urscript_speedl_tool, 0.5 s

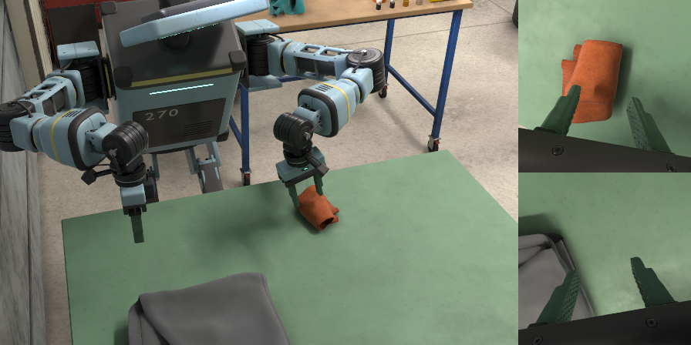R -264 927 1075, 2 100 -9, -24 9 97, 61. L 119 1013 1296, 20 98 8, -89 21 -39, 56. Base. Camera 1091, 0 59 81, 100 0 0

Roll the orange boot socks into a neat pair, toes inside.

speedl(in_tool([0.000, 0.000, 0.000, 0.00, 0.00, 0.00]), a=5) # right
rq_move(114) # right
speedl(in_tool([-0.001, 0.013, 0.046, 0.13, 0.00, -0.01]), a=5) # left
rq_move(123) # left
set_base([0.000, 0.000, 0.000])
